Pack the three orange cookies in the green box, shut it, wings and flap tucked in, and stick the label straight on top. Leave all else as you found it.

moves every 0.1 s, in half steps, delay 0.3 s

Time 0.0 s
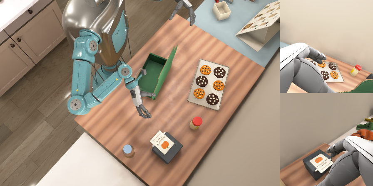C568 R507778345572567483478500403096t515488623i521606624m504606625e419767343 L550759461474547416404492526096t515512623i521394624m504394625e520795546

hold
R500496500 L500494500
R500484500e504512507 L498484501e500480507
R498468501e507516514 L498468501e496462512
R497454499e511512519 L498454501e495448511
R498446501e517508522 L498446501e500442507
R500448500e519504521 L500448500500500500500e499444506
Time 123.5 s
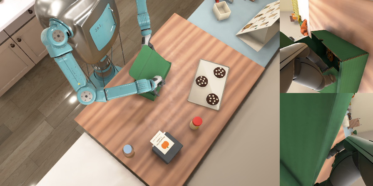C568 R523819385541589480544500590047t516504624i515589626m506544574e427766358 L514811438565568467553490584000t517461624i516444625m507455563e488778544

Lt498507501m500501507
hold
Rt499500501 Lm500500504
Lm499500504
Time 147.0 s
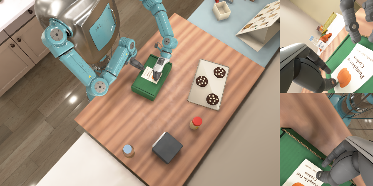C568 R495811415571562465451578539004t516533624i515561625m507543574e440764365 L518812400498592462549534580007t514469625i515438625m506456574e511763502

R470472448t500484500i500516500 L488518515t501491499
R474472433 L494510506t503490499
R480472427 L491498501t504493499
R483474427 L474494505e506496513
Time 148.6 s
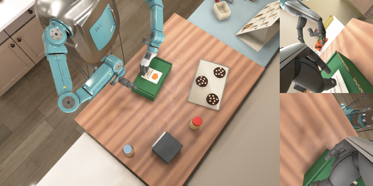C568 R481797379570562465451578539039t515509624i515584625m506543574e412747339 L499812409498593463550533580006t515468624i515438625m506456574e512764515

L494480492t500504501
L494468487t500502501
L494468487
L497480492
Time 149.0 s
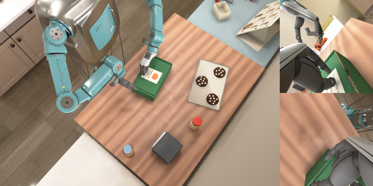C568 R481796377570562465451578539039t515509624i515584625m506543574e411746339 L500813410498593463550533580004t515466624i515438625m506456574e512765516

L499494498
hold
L500500500
hold
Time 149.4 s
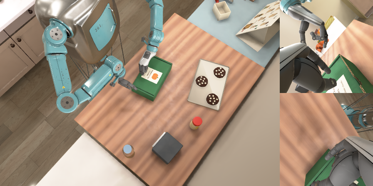C568 R481796377570562465451578539039t515509624i515584625m506543574e411746339 L498808408498593463550533580006t515468625i515438625m506456574e513763514

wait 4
L508494516t500506500i499494501
L518486534t500511500i499488501
R498500501 L529476558t500514499i500485500
L539468577t500510500e511470574
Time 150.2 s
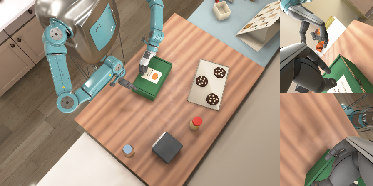C568 R481796377570562465451578539039t515509624i515584625m506543574e411746339 L498807408498593463550533580006t515468625i515438625m506456574e513763514

L546462587e508464584
L548460590i500499500e502462585
L547462589e496466580
L544464584e491468573
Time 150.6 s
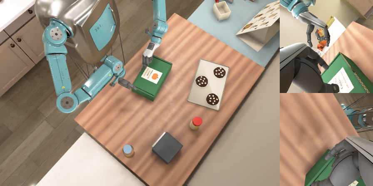C568 R481796377570562465451578539039t515509624i515584625m506543574e411746339 L505802421498593462550533580027t515482624i515423626m506456574e515759525

L534472566e491474554
L523482545e493480536
L510492522
hold
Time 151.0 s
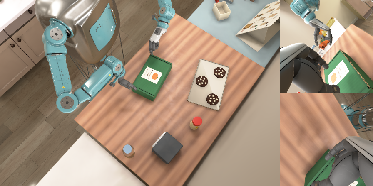C568 R481796377570562465451578539039t515509624i515584625m506543574e411746339 L515794439498593462550533580029t515483625i515423626m506456574e514752542

hold
L502500499
hold
hold
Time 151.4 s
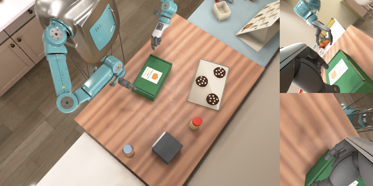C568 R481796377570562465451578539039t515509624i515584625m506543574e411746339 L517792443498593462550533580028t515483625i515423626m506456574e513749547

hold
hold
hold
hold
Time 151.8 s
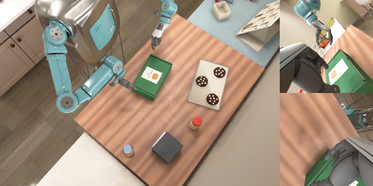C568 R481796377570562465451578539039t515509624i515584625m506543574e411746339 L517792443498593463550533580028t515483625i515423626m506456574e513749547

hold
hold
hold
hold
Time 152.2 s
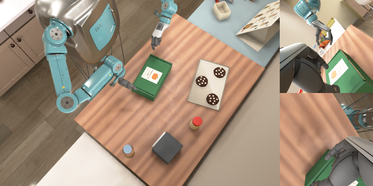C568 R481796377570562465451578539039t515509624i515584625m506543574e411746339 L517792443498593463550533580028t515483625i515423626m506456574e513749547

done
